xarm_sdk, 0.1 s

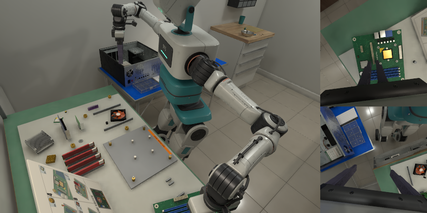R 330 -269 200, 1 0 -100, 16 99 0, 128. L 214 671 56, 0 0 -100, 100 0 0, 18. Base. Camera 449 837 703, -27 -73 -63, -96 29 7
right.set_servo_cartesian([329.7, -269.4, 199.5, 179.9, 0.4, 170.7])
right.set_gripper_position(850)
left.set_servo_cartesian([214.0, 671.3, 56.1, -179.9, 0.1, 90.0])
left.set_gripper_position(116)
base.move(0.0, 0.0, 0.0)

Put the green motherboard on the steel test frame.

right.set_servo_cartesian([329.6, -269.4, 199.4, 179.9, 0.4, 170.7])
left.set_servo_cartesian([214.9, 672.6, 52.1, -180.0, 1.1, 90.0])
